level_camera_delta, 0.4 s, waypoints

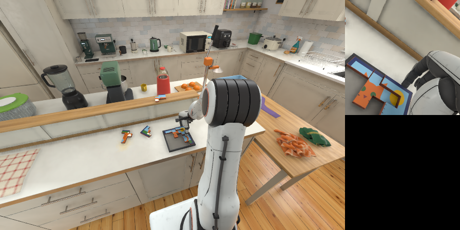R 82 704 648, 2 100 -5, -29 6 96, 51, tips 22 17 176, 21 115 178, 9 64 89, -15 61 79, -31 59 72. Base. Head -17 41. Camera 742, 0 66 75, 100 0 0

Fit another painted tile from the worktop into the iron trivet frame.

R500500500500500500502t500499500i500502500m500499500r500500500l501500500 B500500500 E499500
